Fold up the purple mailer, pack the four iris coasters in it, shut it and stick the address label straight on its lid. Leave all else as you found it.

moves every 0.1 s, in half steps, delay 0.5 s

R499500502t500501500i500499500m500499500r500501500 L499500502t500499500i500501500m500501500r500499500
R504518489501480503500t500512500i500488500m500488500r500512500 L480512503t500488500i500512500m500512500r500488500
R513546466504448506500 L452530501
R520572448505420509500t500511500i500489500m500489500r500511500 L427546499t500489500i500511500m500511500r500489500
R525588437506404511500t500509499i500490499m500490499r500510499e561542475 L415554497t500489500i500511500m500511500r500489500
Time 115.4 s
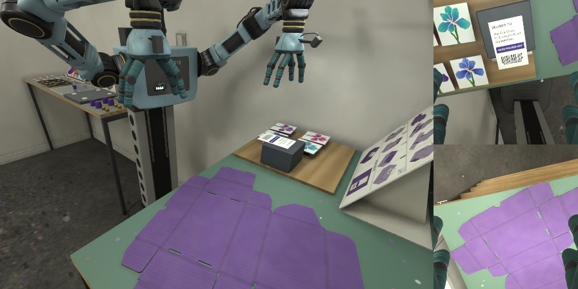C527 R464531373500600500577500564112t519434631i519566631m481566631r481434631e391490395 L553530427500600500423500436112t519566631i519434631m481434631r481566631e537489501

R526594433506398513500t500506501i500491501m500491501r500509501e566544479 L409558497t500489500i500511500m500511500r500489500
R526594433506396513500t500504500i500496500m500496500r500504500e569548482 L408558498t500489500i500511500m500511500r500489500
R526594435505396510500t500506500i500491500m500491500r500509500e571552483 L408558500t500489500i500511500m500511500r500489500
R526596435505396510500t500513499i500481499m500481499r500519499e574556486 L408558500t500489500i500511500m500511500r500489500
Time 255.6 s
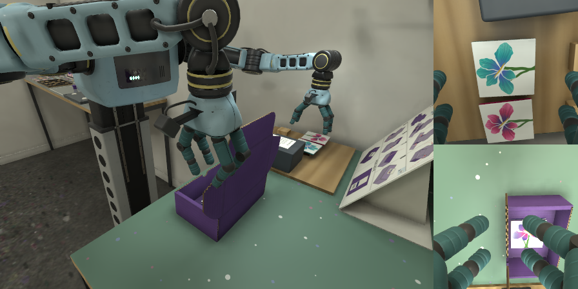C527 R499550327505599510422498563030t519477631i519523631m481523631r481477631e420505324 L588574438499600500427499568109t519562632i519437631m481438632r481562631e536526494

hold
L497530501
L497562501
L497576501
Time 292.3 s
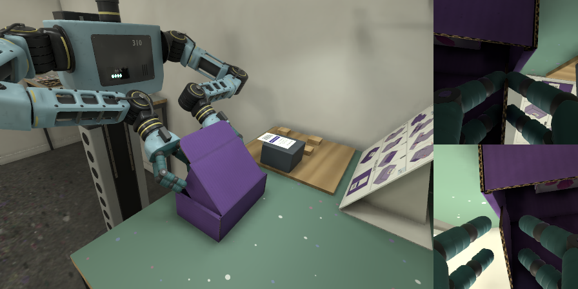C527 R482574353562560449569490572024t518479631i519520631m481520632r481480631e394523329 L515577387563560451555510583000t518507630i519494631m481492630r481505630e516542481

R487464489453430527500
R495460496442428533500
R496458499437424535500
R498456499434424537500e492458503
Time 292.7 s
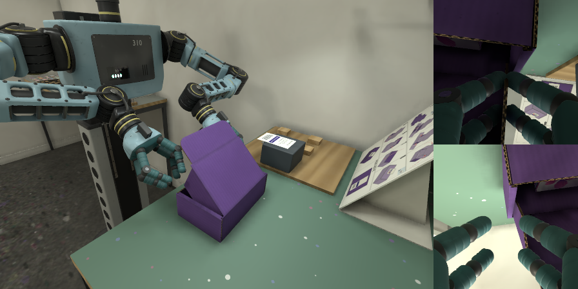C527 R473570348571560464552489585024t518479631i519520631m481520632r481480631e372518328 L515576387563560451555510583000t518507630i519494631m481492630r481506630e517542482

R500456500434424537500
R501458503436426537500
R502462505439432534500
R508464512442436533500
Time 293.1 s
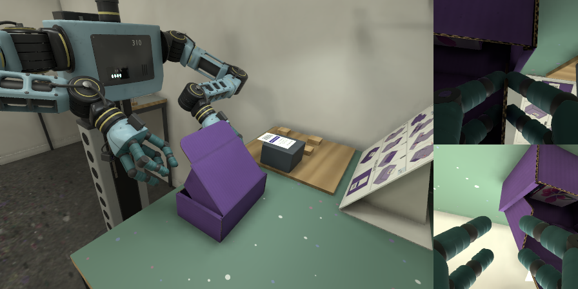C527 R471564347573564475513522597024t518479631i519520631m481520632r481480631e363512329 L515576387563560451555510583000t518507630i519494631m481492630r481506630e516542481

R517466524445442532500
R533472543450458528500
R552482570462480521500
R569490592473500515500e674442517
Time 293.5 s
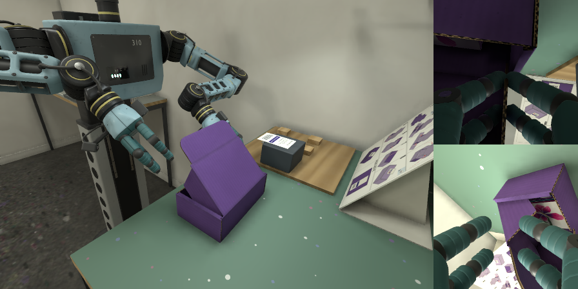C527 R471557347568571481467553578024t518479631i519520631m481520632r481480631e364506329 L515576387563560451555510583000t518507630i519494631m481492630r481506630e516542481

R580496602479512509500e690448536
R583498607483516506500e691458560
R582500609483518504500
R567500593486514503500
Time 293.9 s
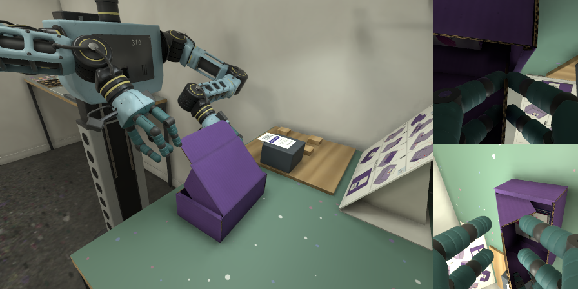C527 R476553353561576477440563549024t518479631i519520631m481520632r481480631e377499328 L515576387563560451554510583000t518507630i519494631m481492630r481506631e516542481

R541500561
hold
R503498510
hold
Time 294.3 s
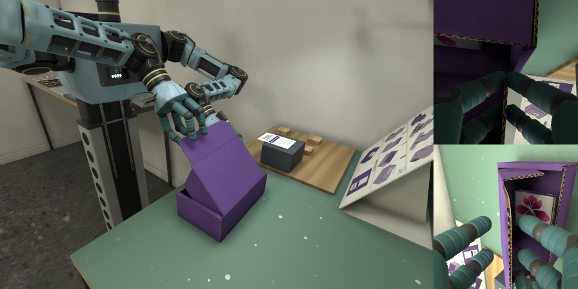C527 R489553369554576463441565547024t518479631i519520631m481520632r481480631e408491336 L515576387563560451555510583000t518507630i519494631m481492630r481506630e516542481

R498498499500500500500
hold
hold
Rt500504500i500496500m500494500r500505500
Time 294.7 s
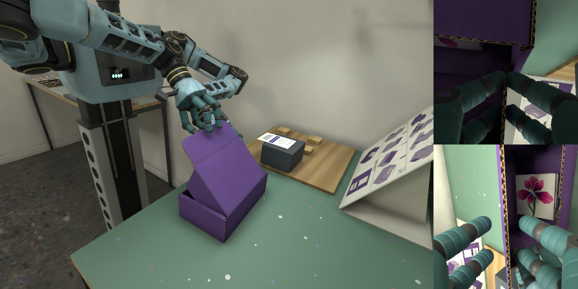C527 R494553376552575459442567546024t518479631i519520631m481520632r481480631e419490343 L515576388563560451554510583000t518507630i519494631m481492630r481506631e517542481

hold
Rt500504500i500496500m500494500r500505500
Rt500504500i500496500m500494499r500505500
Rt500504500i500496500m500494500r500505500
Rt500504500i500496500m500494500r500505500
Rt500504500i500496500m500495500r500505500
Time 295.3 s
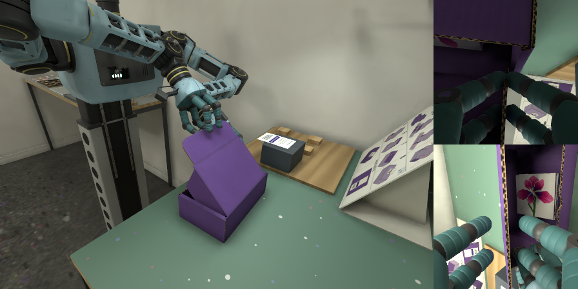C527 R495553376552575459442567546021t518481631i519519631m481518632r481481631e419490343 L515576388563560451554510583000t518507630i519494631m481492630r481506631e516542481

Rt500504500i500496500m500500499r500505500
Rt500504500i500496500m500501499r500505500
Rt500505500i500496500r500505500
Rt500505500i500496500r500504500
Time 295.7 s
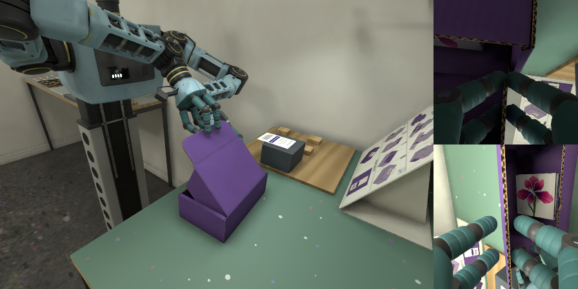C527 R495553376552575459442567546012t518486631i519514631m481511631r481487631e419490343 L515577388563560451554510583000t518507630i519494631m481492630r481506631e516542481

R497500501t500505500i500495500r500501500
Rt500502499i500495498m500494498r500506498
Rt500507496i500486493m500485494r500514493
Rt500512492i500479487m500478488r500521487
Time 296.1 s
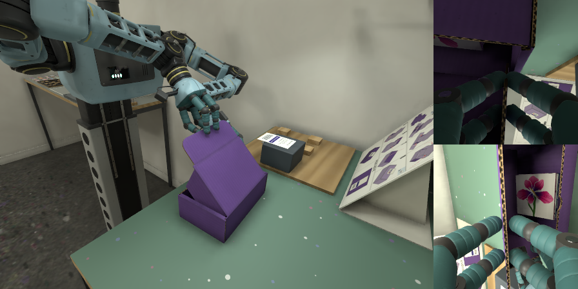C527 R495553376552575459442567546003t518491631i519510631m481511631r481492631e419490343 L515576388563560451554510583000t518507630i519494631m481492630r481506631e516542481

Rt500513492i500479487m500479488r500522486
Rm500480489r500521487
Ri500480489
Rt500512494 Lt501487494i499520489m499524486r499482490
hold
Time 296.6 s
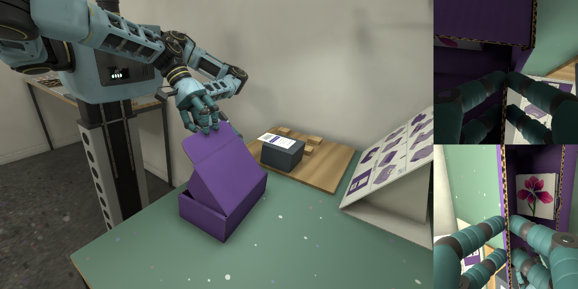C527 R495553376552575459442567546000t518493631i519508631m481509631r481495631e419490343 L515577388563560451554510583000t518507630i519494631m481492630r481506631e516542481

hold
Lt500493497i499511495m499513494r499491496
Lt499500500i500501500m500499500r500499500
Lt500502500i500498500m500498500r500502500
Lt500504500i500496500m500496500r500504500
Lt500510500i500489500m500490500r500512500
Lt500522500i500476500m500477500r500526499
Lt500533499i500468500m500468500r500533500
Lt500535498i500468500m500470500r500532500
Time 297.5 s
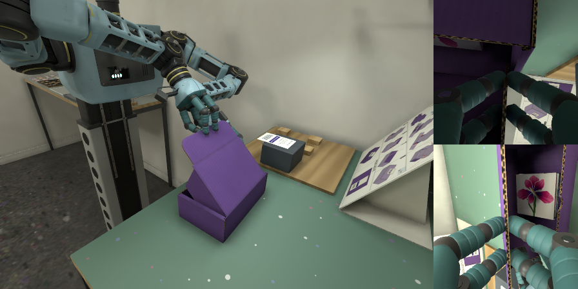C527 R495553376552575459442567547000t518494630i519507630m481509630r481495631e419490342 L515576388563560451554510583000t518509631i519492631m481490631r481507631e516542482

Lt500521499
Lt500508500i500488499
hold
Lm500498500
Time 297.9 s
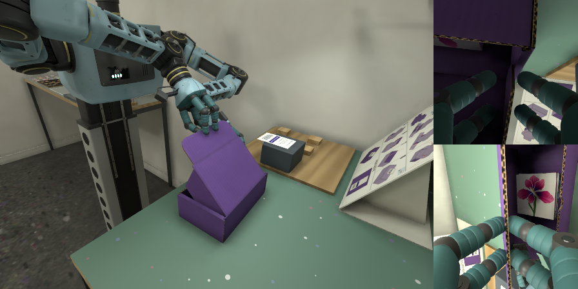C527 R495553376552575459442567547000t518494630i519507630m481509630r481495631e419490342 L515577387563560451554510583039t518529631i519474632m481473631r481527631e516542482

L497498501
L497496503
L491492505
L485486511
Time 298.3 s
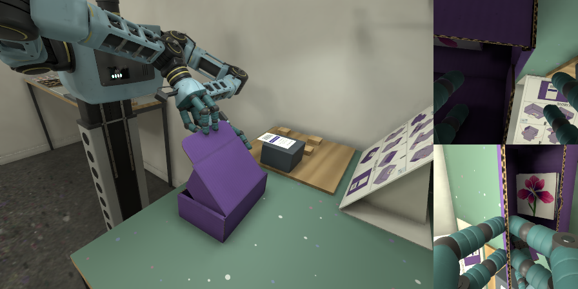C527 R495553376552575459442567547000t518494630i519507630m481509630r481495631e419490342 L515577387563560451554511583081t518549631i519452631m481453631r481548631e516542482

L476478518
L464468527
L470468544
L488480568
L519486583500486511500
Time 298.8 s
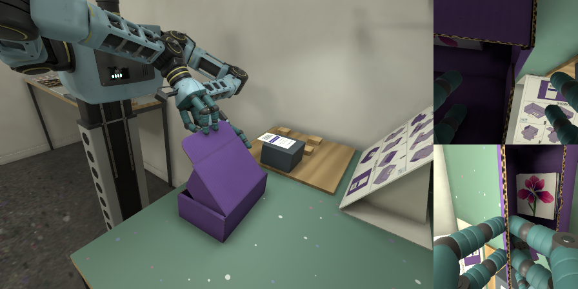C527 R495553376552575459442567547000t518494630i519507630m481509630r481495631e419490342 L514576388563560451554511583081t518549631i519452631m481452631r481548631e517542482

L550480582497466531500
L569470566495444552500
L574464546492430565500e509472521
L564464523491428572500
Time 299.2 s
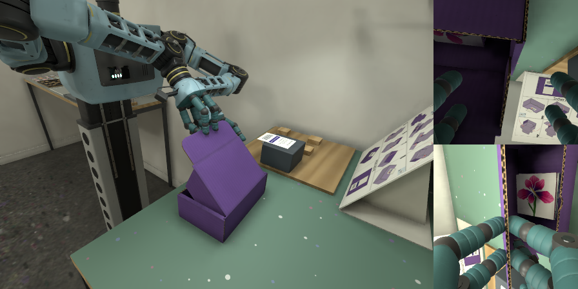C527 R494553376552575459442567547000t518494630i519507630m481509630r481495631e419490343 L510571395563560451555511583081t518549631i519452631m481452631r481548631e517541486

Rt501511495i500479488 L546468497490432569500
L532472474491436567500
L522474455491436567500
L517476445490436569500
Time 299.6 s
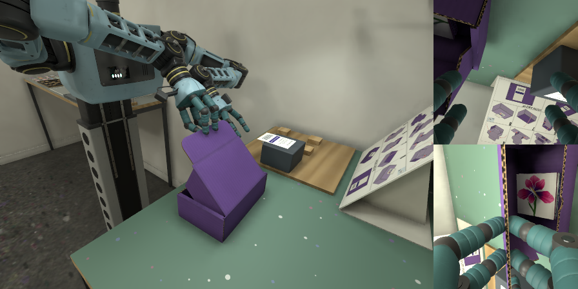C527 R494553376552575459442567547000t518494630i519507630m481509630r481495631e419490342 L519568407558574465528523593081t518549631i519452631m481452631r481548631e518537495

L515478439488436570500
L515478439488434570500
L514480441488434570500
L513482440488436568500
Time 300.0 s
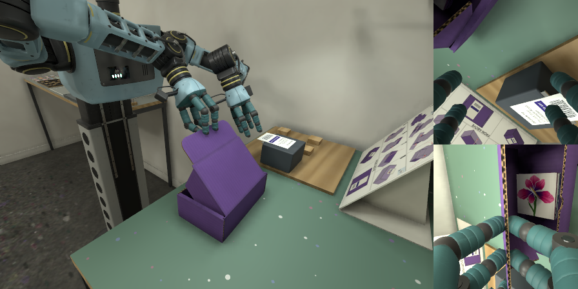C527 R494553376552575459442567547000t519494630i519507630m481509630r481495631e419490343 L526564404535591479480529593081t518549631i519452631m481452631r481548631e519536488

L511484440489438567500
L508490436490440565500
L503498432487438566500
L496510423488438564500
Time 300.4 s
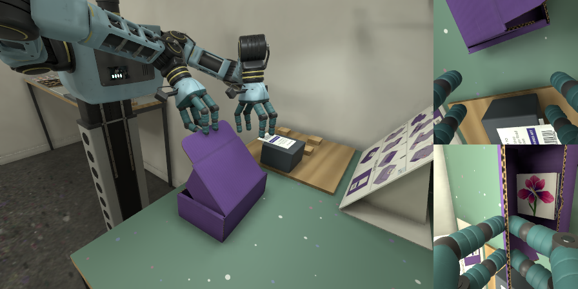C527 R495553376552575459442567547000t519494630i519507630m481509630r481495631e419490343 L528560394503598480437517576081t518549631i519452631m481452631r481548631e518537475

L488524416489438562500
L481534411489440560500
L476540409489442560500
L476542409490444558500
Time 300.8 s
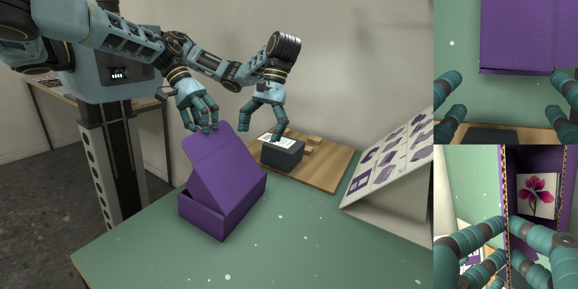C527 R495553376552575459442567547000t519494630i519507630m481509630r481495631e419490343 L529558383473592471413490548081t518549631i519452631m481452631r481548631e515536465

L474544408491444557500
L474544413490448552500
L474542423491454544500
L474540445494466532500
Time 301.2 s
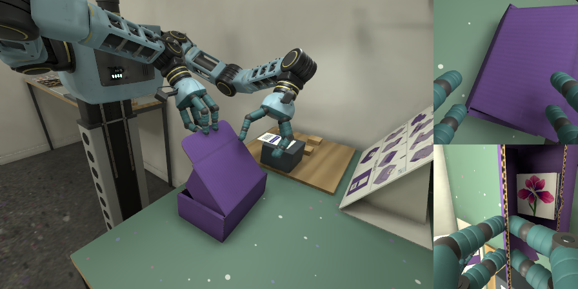C527 R494553376552575459442567547000t519494630i519507630m481509630r481495631e419490343 L526562368455576454411459519081t518549631i519452631m481452631r481548631e510538456

L474538466495478517500
L476536484
L475532492
R498504499494496493500 L480526496
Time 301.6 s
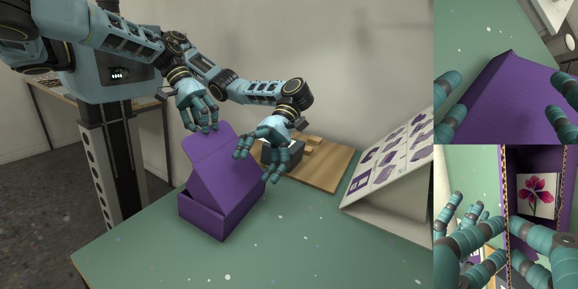C527 R494553376552575459442567547000t519494630i519507630m481509630r481495631e419490343 L522569353449558437426432497081t518549631i519452631m481452631r481548631e504542450

R497512497486492482500
R496522499477490470500 L493508502
R496530500470492460500
R494536504464494454500
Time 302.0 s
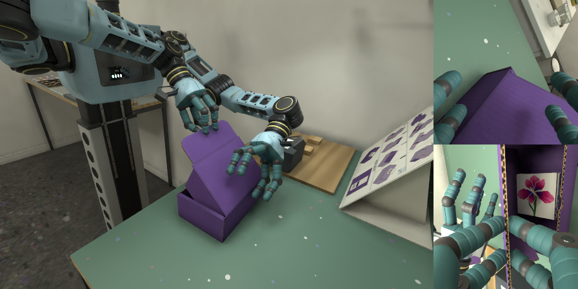C527 R494553376552575459442567547000t519494630i519507630m481509630r481495631e419490343 L518575349450553431433426492081t518549631i519452631m481452631r481548631e500546449

R496542505461498446500
R499546504457498440500t500512493i500481489
R501550503455498435500 Lm500504500
R504550501456498438500
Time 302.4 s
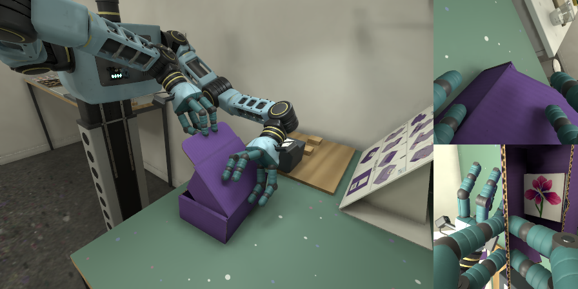C527 R494554376564562454450579536000t519494630i519507630m481508630r481495631e420492343 L517577348451553431432427492081t518549631i519452631m481451631r481548631e500547449

R507546503461498442500e554600553 Lm500506500e497504501
R506540502468498451500e508632512 L497502503e505498504
R505534498476498467500e483622489 Lm500505501r500499500
R503532493484500481500e477592487 Lm500505501
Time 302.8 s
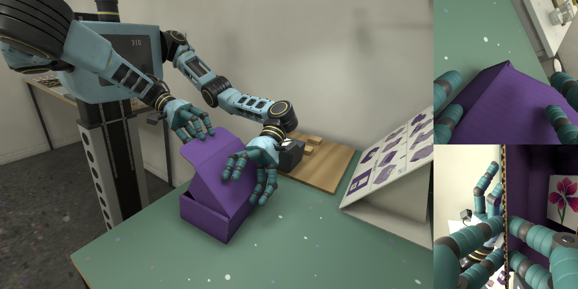C527 R492560376578526443478596515000t519493629i519507630m481507629r481494631e430500349 L517576348451553430431428493081t518549631i519452631m481448631r481548631e500547449

R506528490489500489500e483558493 Lr500498500
R508526490492500493500t500511496i500479489m500480489e488540497
R511522489496500494500e490532498 Lr500499500
R508518490497500497500e492524499
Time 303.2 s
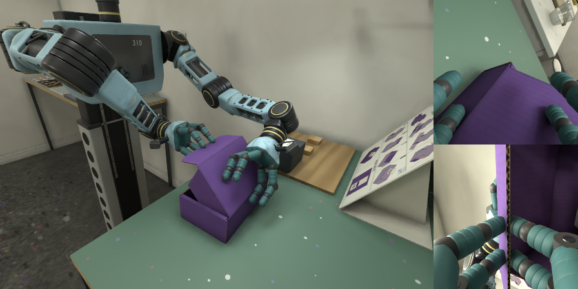C527 R494566377581492442507600496000t519494629i519507630m481508630r481494631e435519354 L517577348451553431432427493081t518549631i519452631m481451630r481549631e500547449

Ri500477487m500478488e493516497
Lm500505501
R501504496499500502500
hold
